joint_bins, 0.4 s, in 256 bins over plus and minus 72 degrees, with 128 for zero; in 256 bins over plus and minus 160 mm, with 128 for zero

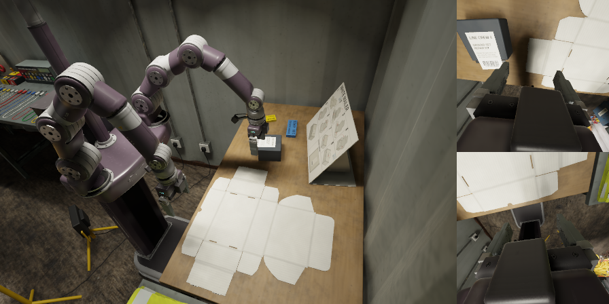R joints -15 12 25 124 0 20 15, 332 -117 196, 0 0 -100, 0 -100 0, 94. L joints 9 42 10 88 0 40 -9, 510 255 183, 0 0 -100, 0 -100 0, 94. Torso joints 779. Base. Camera 802 -531 928, -36 64 -67, 92 38 -13

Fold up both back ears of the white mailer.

128 128 128 128 128 128 128 255 128 128 128 128 128 128 128 255 128 145 104 133
